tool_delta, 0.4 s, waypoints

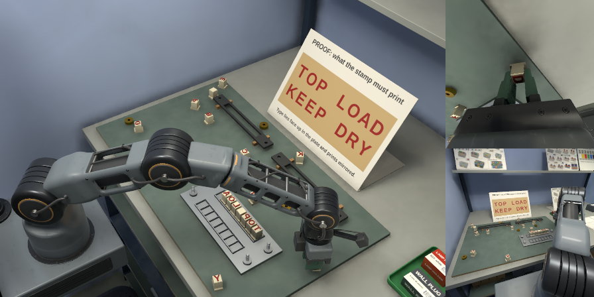R 207 1021 700, 0 100 1, 6 1 -100, 19. Base. Camera 1070, 0 69 73, 100 0 0

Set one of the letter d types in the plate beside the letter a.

R455447459500500526481 B500500500
